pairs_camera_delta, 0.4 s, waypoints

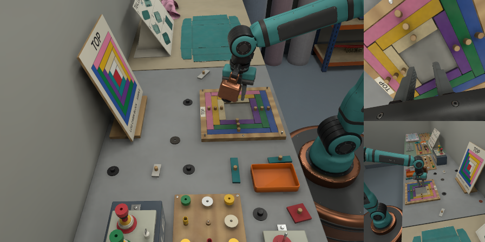R 209 -95 1113, 6 74 67, 94 18 -29, 30. Camera 767, -6 -74 -67

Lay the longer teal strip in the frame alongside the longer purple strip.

position x=-25 y=+117 z=-129 rotation rx=+1.8 ry=+23.4 rz=+21.6
